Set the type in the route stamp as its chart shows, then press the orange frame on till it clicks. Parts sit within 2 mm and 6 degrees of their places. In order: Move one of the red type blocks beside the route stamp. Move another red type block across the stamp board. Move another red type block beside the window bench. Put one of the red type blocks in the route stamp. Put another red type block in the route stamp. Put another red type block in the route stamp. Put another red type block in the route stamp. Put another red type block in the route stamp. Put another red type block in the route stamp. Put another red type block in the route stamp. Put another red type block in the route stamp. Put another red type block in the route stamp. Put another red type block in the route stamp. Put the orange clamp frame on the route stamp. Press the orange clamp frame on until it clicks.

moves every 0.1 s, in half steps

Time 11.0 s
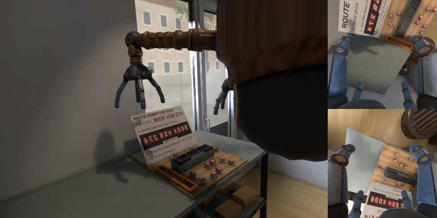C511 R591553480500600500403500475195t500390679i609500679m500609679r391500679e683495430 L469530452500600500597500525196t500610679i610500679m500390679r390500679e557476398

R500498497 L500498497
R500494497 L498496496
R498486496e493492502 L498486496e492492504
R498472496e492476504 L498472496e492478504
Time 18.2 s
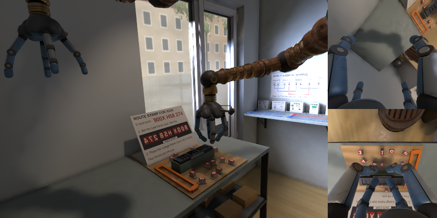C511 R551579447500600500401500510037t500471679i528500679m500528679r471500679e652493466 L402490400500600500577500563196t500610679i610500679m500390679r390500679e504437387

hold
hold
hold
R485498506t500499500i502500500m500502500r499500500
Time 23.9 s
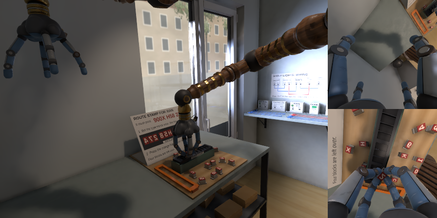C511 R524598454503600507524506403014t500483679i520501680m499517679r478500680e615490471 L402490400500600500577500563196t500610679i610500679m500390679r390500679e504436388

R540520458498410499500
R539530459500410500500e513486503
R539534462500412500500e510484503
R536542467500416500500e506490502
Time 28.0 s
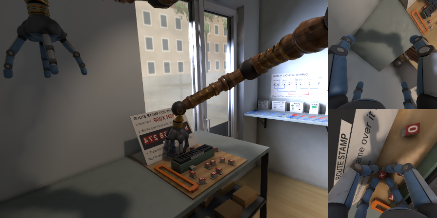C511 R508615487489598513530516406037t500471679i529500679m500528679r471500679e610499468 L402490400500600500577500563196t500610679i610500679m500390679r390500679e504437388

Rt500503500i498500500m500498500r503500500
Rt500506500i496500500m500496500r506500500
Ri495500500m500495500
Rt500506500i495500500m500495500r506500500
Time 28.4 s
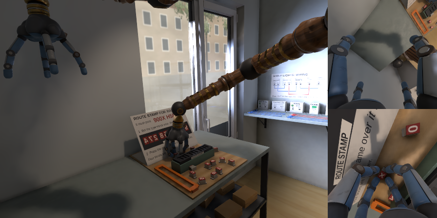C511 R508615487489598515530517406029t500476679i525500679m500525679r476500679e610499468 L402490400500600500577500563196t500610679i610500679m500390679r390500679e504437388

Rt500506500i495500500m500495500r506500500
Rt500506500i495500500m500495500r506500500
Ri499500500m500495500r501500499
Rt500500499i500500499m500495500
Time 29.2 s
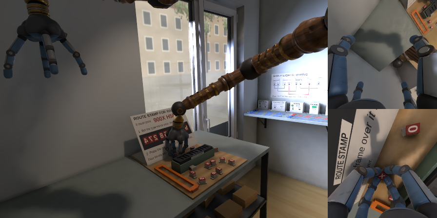C511 R508615487489598514530517406015t500482679i522501679m500517679r479500679e610499468 L402490400500600500577500563196t500610679i610500679m500390679r390500679e504437388

R500496497t500504498i495499498m500496498
R500492497
R500486497r505499498
R501480498e496488502
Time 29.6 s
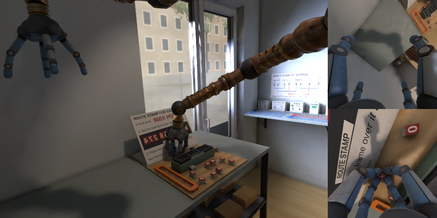C511 R508614487489598514530517406015t500483679i522501679m500517679r480501679e610499468 L402490400500600500577500563196t500610679i610500679m500390679r390500679e504437388

R501476498e496488502
Re494494501
hold
hold
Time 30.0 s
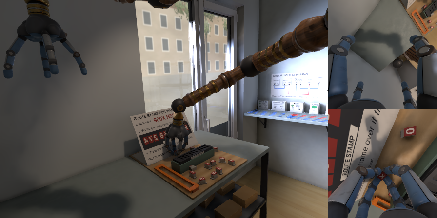C511 R508611487489598515530517406015t500483679i522501679m500517678r480501679e611496469 L402490400500600500577500563196t500610679i610500679m500390679r390500679e504437388

R500496497
hold
hold
R507480490500502500500
R518462486500506500500
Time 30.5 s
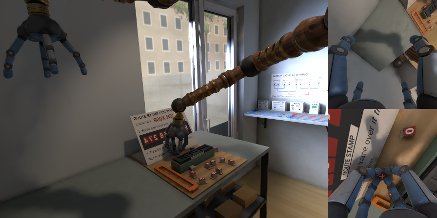C511 R509609486489598514529517406015t500483679i522501679m500517678r480501679e612495469 L402490400500600500577500563196t500610679i610500679m500390679r390500679e504437387

R538448476500510500500
R558444464498516499500e548464509
R572452452498518499500
R579464447500518497500
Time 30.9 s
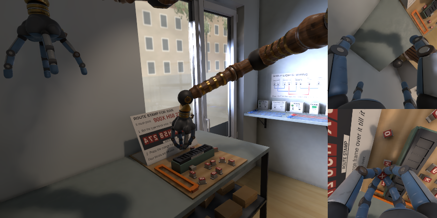C511 R520598480490598516519517403015t500483679i522501679m500517678r480500679e624488471 L402490400500600500577500563196t500610679i610500679m500390679r390500679e504436388

R581480444498520496500
R581492444498520496500
R582502442500520497500t500503499i495498498m501496498r505501498e555500494
R582510442498520499500
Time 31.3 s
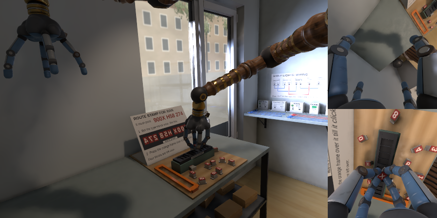C511 R538596468493598517505517402015t500483679i522500679m500517678r480501679e638486470 L402490400500600500577500563196t500610679i610500679m500390679r390500679e504437387

R581520444497520498500
R578530444497520498500
R577538446500520497500
R572542449500518497500
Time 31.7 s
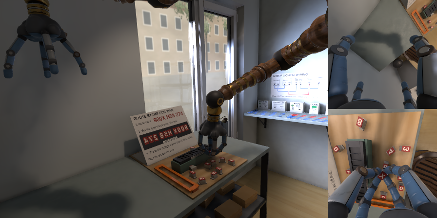C511 R556602456496599517490516402015t500482679i522500679m500517678r480501679e651492466 L402490400500600500577500563196t500610679i610500679m500390679r390500679e504437387

R563546455500516497500
R552548462500514497500
R532542474498510499500i494500497m499496498r504499498
R514530488i496500498m499497498
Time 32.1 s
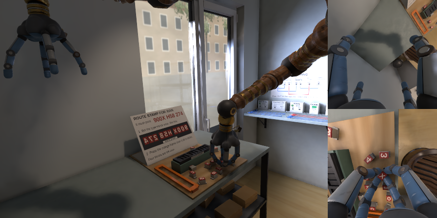C511 R567613449499599516480516403015t500482679i522500679m500517678r480501679e659500462 L402490400500600500577500563196t500610679i610500679m500390679r390500679e504437387

R504516495t500501500i499500500m500499500r501500500
Rt500499500i501499500m501501500r500501500
Rt500499500i502499500m501501500r499500500
Rt500498500i502500500m500502500r498500500
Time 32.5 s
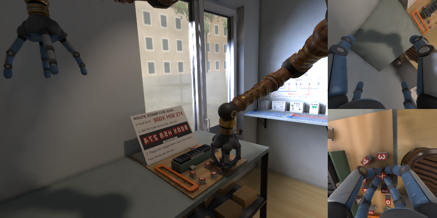C511 R567615448499599516480515403017t500481680i524500679m500518679r479501679e659501462 L402490400500600500577500563196t500610679i610500679m500390679r390500679e504437387

Rt500497500i503500500m500503500r497500500
Rt500493500i505500500m500506500r494500500
Rt500491500i507500500m500509500r493499500
Ri504500500r495499500
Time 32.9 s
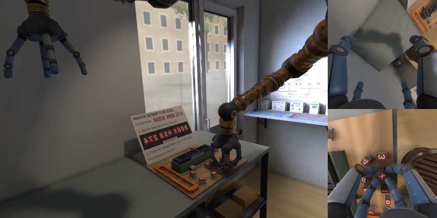C511 R567615448499599516480515403030t500474680i528500679m500524678r474501679e659501462 L402490400500600500577500563196t500610679i610500679m500390679r390500679e504437387

Ri501500500
R500494497m500503501
R498478499t500498499i501500500m500503500r497500500
R494460501
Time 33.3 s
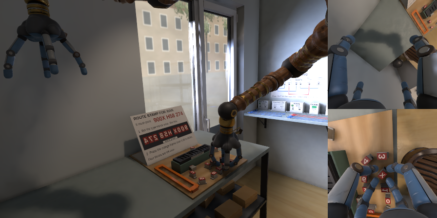C511 R567613448499599516480515403039t500470679i530500679m500529679r471500679e659500462 L402490400500600500577500563196t500610679i610500679m500390679r390500679e504437387

R476452515497498498500
R457454530492496497500
R438458548490494497500
R426462560487492497500
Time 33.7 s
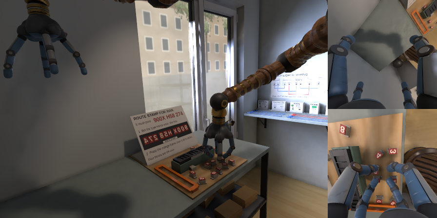C511 R559603455501599511483511402042t500469679i531500679m500531679r469500679e653493466 L402490400500600500577500563196t500610679i610500679m500390679r390500679e504437387

R421468563485492496500
R420474565485494496500e421488517
R418484563487494497500e413496514
R417492565488494496500e410508509
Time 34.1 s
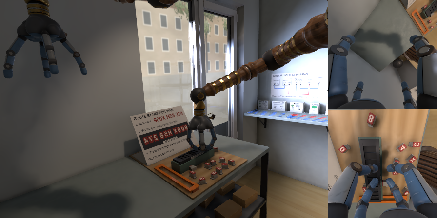C511 R541598469503600500488500401042t500469679i531500679m500531679r469500679e636489470 L402490400500600500577500563196t500610679i610500679m500390679r390500679e504437388

R418500563488494496500e404516504
R421508563488494496500e396522498
R429522556491492495500e396532491
R440536545492494497500e403538486
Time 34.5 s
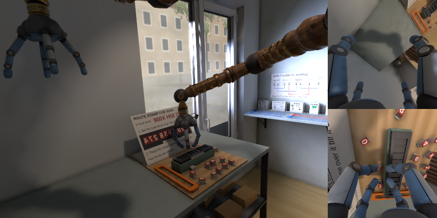C511 R524601483508599490493490401042t500469679i531500679m500531679r469500679e615494470 L402490400500600500577500563196t500610679i610500679m500390679r390500679e504436388

R461542528497496498500
R480540513
R495524504503498500500
hold
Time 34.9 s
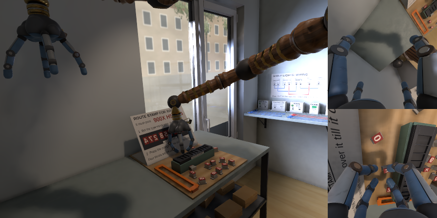C511 R518609488510599487495488401042t500469679i531500679m500531679r469500679e605500467 L402490400500600500577500563196t500610679i610500679m500390679r390500679e505437388

hold
hold
R500514497
R500528497
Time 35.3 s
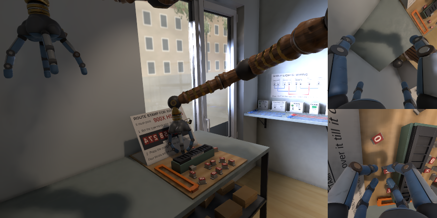C511 R518610488510599488495488401042t500469679i531500679m500531679r469500679e605500467 L402490400500600500577500563196t500610679i610500679m500390679r390500679e504437387

R501530496
R502522497
R501512496
R500502497
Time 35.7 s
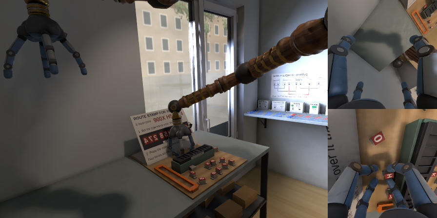C511 R519616487510599488495488401042t500469679i531500679m500531679r469500679e604504466 L402490400500600500577500563196t500610679i610500679m500390679r390500679e504437387

hold
Rt500502500i496500499m500498500r503500499
Rt500504500i494500499m500495500r506500499
Rt500504500i495500500r505500500
Rt500504500i496500500m500495500r504500500
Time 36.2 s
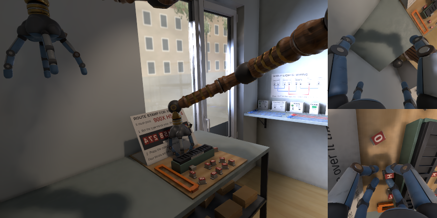C511 R519615488510599488495488401035t500473679i526500679m500527679r473500679e604504466 L402490400500600500577500563196t500610679i610500679m500390679r390500679e504437387

Rt500504500i495500500m500495500r504500500
Rt500504500i495500500m500495500r505500500
Rt500504500i500501500m500501500r505500500
Rt500504500i501501499r505500500
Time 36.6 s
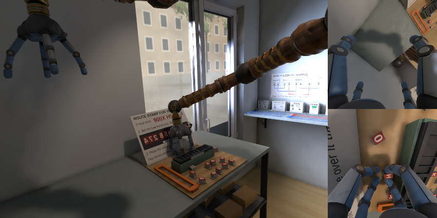C511 R519615488510599488495488401027t500478679i524499680m499524680r478500679e604504466 L402490400500600500577500563196t500610679i610500679m500390679r390500679e504437388

Rt500504500r505500500
Rt500504500r505500500
Rt500504500r505500500
Rt500505500r506500500
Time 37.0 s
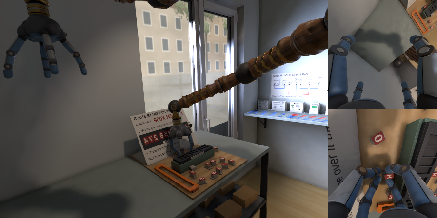C511 R519615488510599488495488401024t500483679i525500679m500526679r483500679e604504466 L402490400500600500577500563196t500610679i610500679m500390679r390500679e504437387

Rt500505500r506500500
Rt500505500r506500499
Rt500505500r506500499
Rt500505500r506499500
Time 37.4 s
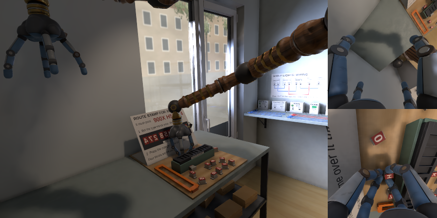C511 R519615488510599488495489401018t500488679i525500679m500526679r489501680e604504466 L402490400500600500577500563196t500610679i610500679m500390679r390500679e504437388

Rt500506499r505499499
Rt500503498i496500499m500495498r505498497
Rt500503497i496500498m500494497r506498495
Rt500504497i494500498m500493498r508498496
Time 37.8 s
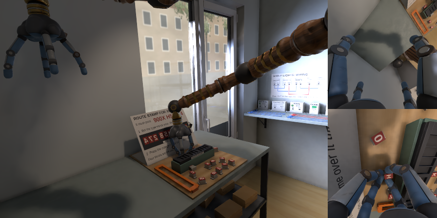C511 R519615488510599488495489401014t500490679i524499678m499524678r490502680e604504466 L402490400500600500577500563196t500610679i610500679m500390679r390500679e504437388

hold
Rr507498497
Rr507497496
R500492497
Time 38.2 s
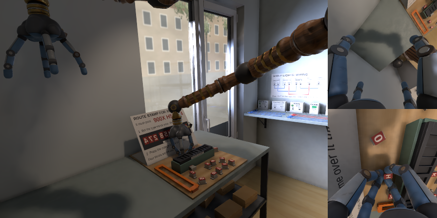C511 R519615488510599488495489401012t500491679i523498678m499523679r491503680e604504466 L402490400500600500577500563196t500610679i610500679m500390679r390500679e504437388

R500486497
R500480500e489488501
R498478499
R498484499
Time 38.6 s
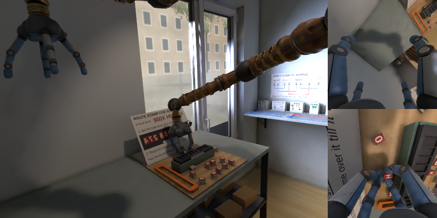C511 R518612488510599488495489401012t500491679i523498678m499523679r491503680e604501467 L402490400500600500577500563196t500610679i610500679m500390679r390500679e504436388

hold
hold
hold
R508474499500498500500
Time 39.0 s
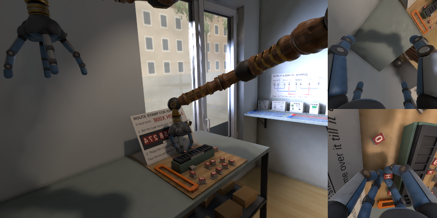C511 R518611488510599488496488401012t500491679i523498678m499523679r491503680e604501467 L402490400500600500577500563196t500610679i610500679m500390679r390500679e504437388

R520450503500494500500
R542436507500488500500
R563438503499484502500e559462515
R582454495499480502500e574468512
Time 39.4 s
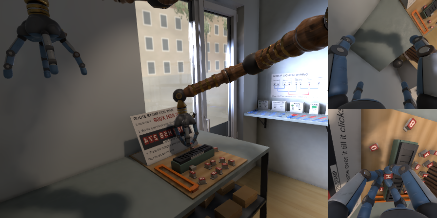C511 R529598490510599490506489401012t500491679i523498678m498523679r491503680e615493470 L402490400500600500577500563196t500610679i610500679m500390679r390500679e504436388

R592476485500478500500e582480505
R600492478500478500500e586486500
R602496475499480502500e589488495
R605500472497480500500e590486491
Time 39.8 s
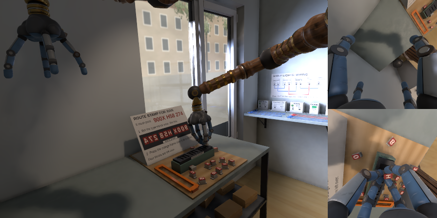C511 R551597485510599492522490403012t500491679i523498678m498523679r491503680e636488470 L402490400500600500577500563196t500610679i610500679m500390679r390500679e504436388

R604506474500478500500
R597522476500476500500
R585540477499476502500
R567560478497478500500
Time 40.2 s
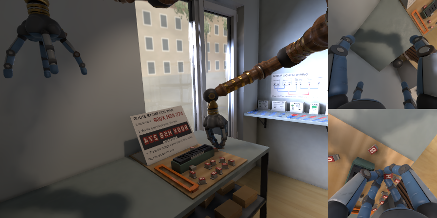C511 R571604480510599493539490408012t500491679i523498678m499523679r491503680e655488466 L402490400500600500577500563196t500610679i610500679m500390679r390500679e504437387

R547568481498480499500e516530489
R525558487500486500500e498524496
R510538493e494522498
R504516495t500498500i499502499m502499499r500497498
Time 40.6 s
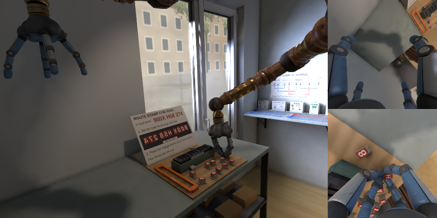C511 R576615478511599494546489412012t500490679i523498678m499523679r490503680e658493464 L402490400500600500577500563196t500610679i610500679m500390679r390500679e504437387

Rt500487500i505502500m502505499r488497499
Rt500480500i508502501m501508500r479498500
Rt500483500i508501501m501508501r481499500
R500498497t500490500
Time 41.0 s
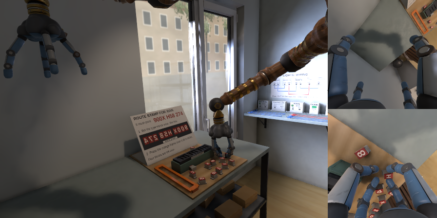C511 R576615478511599494546490412040t500471679i530500679m500530679r472500679e658494464 L402490400500600500577500563196t500610679i610500679m500390679r390500679e504437387

Ri502500500
Rt500499500
R500494497t500498500i502500500m500502500r497500500
R498474496500498500500
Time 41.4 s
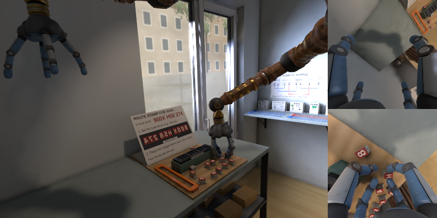C511 R576614478511599494546489412045t500468679i532500679m500532679r468500679e658494464 L402490400500600500577500563196t500610679i610500679m500390679r390500679e504437387

R496448495502494501500
R490424487504486508500
R483412479506480515500
R481426478506480515500e526458495
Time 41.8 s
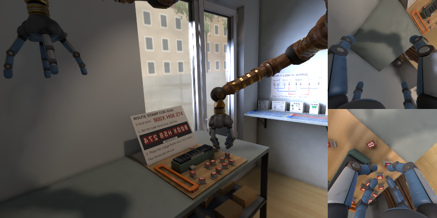C511 R573598476504600498557497418046t500467679i533500679m500533679r467500679e664485463 L402490400500600500577500563196t500610679i610500679m500390679r390500679e504437387

R483448482504482511500
R489474489502488507500
hold
hold
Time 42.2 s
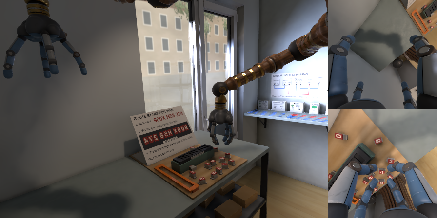C511 R571594474500600500562500422046t500467679i533500679m500533679r467500679e666481463 L402490400500600500577500563196t500610679i610500679m500390679r390500679e504437387

hold
Rt500499500m500501500
Rt500489504i511500504m500511504r489500504
Rt500464507i535500507m500536507r464500507
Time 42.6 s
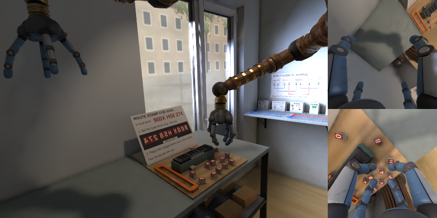C511 R571594474500600500562500422061t500459682i540500682m500540682r460500681e666481463 L402490400500600500577500563196t500610679i610500679m500390679r390500679e504437387

Rt500444504i559500503m500559503r440500503
Rt500442496i562500496m500562496r438500496
Rt500462494i543500493m500542493r458500493
Rt500479494m500520494
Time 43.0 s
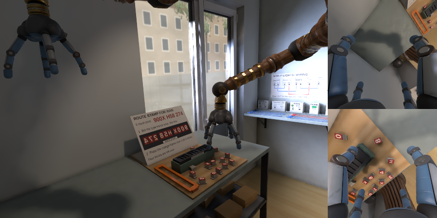C511 R571594474500600500562500422192t500394681i606500681m500606681r394500680e666481463 L402490400500600500577500563196t500610679i610500679m500390679r390500679e504437387

hold
Ri502500499
Rt500499500
R497496498t500508501i497500500m500497500r502500500
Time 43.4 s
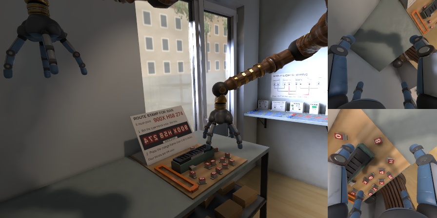C511 R571594474500600500562500422195t500389679i610500679m500609679r391500679e666481463 L402490400500600500577500563196t500610679i610500679m500390679r390500679e504437387

R485490496t500515501i492500500m500492500r508500500
R471484495498500499500t500512500i489500500m500488500r511500500
R460486492t500508499i490500499m500489499r511500499
R456490491t500505499i490500499m500489499r510500499
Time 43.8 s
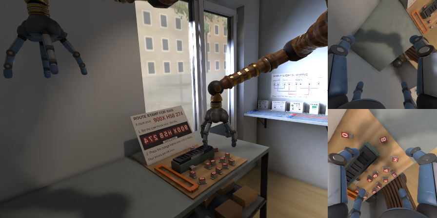C511 R565592474500600499562499422170t500405679i596500679m500595679r404500679e662481465 L402490400500600500577500563196t500610679i610500679m500390679r390500679e504437387

R455494490t500505500i490500500m500488500r511500500
R456494491498500499500t500505500i488500500m500487500r512500500
R459496491t500506500i488500500m500487500r512500500
R457498490t500507500i489500500m500487500r512500500
